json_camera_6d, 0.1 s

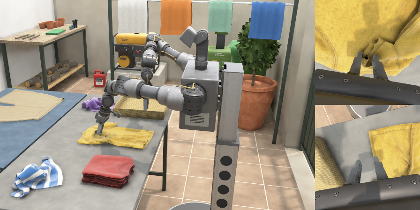R -71 16 2066, -3 96 28, -17 27 -95, 30. L -346 158 2014, -28 91 32, -16 28 -95, 26. Base. Camera 923, 1 -93 -37
{"right": {"position": [-0.071, 0.016, 2.066], "rotation": [0.985, 0.075, -0.155, -0.170, 0.272, -0.947], "gripper": 0.030}, "left": {"position": [-0.346, 0.158, 2.014], "rotation": [0.946, 0.317, -0.069, -0.163, 0.279, -0.947], "gripper": 0.026}, "base": [0.000, 0.000, 0.000]}

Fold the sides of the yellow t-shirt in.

{"right": {"position": [-0.084, -0.002, 2.084], "rotation": [0.985, 0.075, -0.156, -0.171, 0.272, -0.947], "gripper": 0.030}, "left": {"position": [-0.346, 0.151, 2.012], "rotation": [0.949, 0.309, -0.070, -0.164, 0.288, -0.944], "gripper": 0.026}, "base": [0.000, 0.000, 0.000]}
